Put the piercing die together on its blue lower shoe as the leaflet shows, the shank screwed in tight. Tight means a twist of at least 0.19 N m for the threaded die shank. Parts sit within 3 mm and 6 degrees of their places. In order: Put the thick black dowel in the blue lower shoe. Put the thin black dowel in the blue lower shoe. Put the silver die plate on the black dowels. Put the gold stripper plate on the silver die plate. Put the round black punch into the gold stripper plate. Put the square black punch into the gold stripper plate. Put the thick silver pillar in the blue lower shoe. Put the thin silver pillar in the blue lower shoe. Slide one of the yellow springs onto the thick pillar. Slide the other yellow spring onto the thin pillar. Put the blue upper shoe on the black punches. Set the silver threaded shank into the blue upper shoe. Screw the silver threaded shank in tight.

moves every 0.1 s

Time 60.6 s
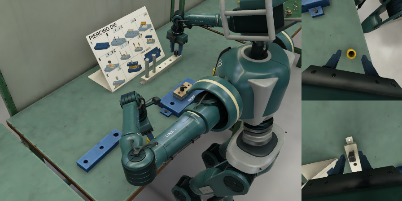C543 R539741614500600500576500435041e610680591 L504729454532594511533500406063e496667374

hold
R500500500499500500469
hold
R500500500500500500500
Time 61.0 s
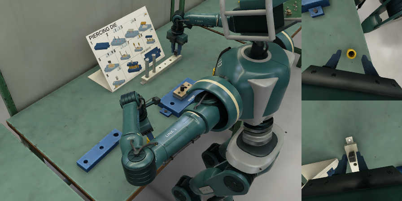C543 R539741614500600500576499435029e610680591 L504729454532594511533500406063e496667374

hold
hold
hold
R500493500
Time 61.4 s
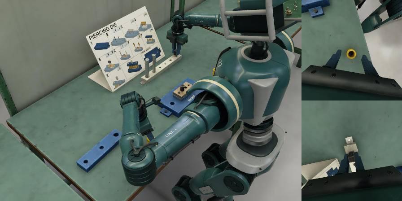C543 R539741614500600500576499435017e610680591 L504729454532594511533500406063e496667374

R500482499
R500475490e504486503
R502476475
R504481462
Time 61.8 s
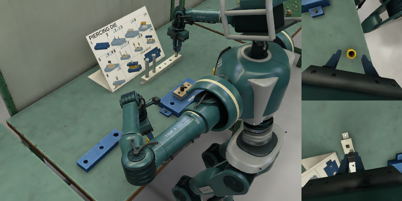C543 R539732607500600500576500435017e612675593 L504729454532594511533500406063e496667374

R504485453
R504487449
R504488448
R504489448
